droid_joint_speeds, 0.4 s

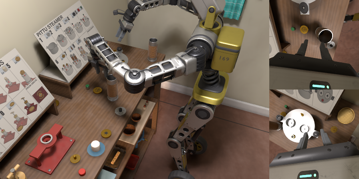R joints 93 27 -90 87 -98 65 22, 560 -37 201, 37 30 -88, 65 -76 1, 42. L joints 82 52 -72 84 -90 98 -67, 498 289 183, -1 -13 -99, -99 15 -1, 42. Torso joints 457. Base. Camera -80 1208 1051, 29 -68 -68, -92 -40 1

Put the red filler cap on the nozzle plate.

[-0.28, 0.40, -0.02, 0.55, -0.72, -0.66, 0.41, 0.62, -0.19, 0.49, 0.12, 0.12, 0.17, -0.23, 0.30, 0.47, 0.000, 0.000, 0.000, 0.000]
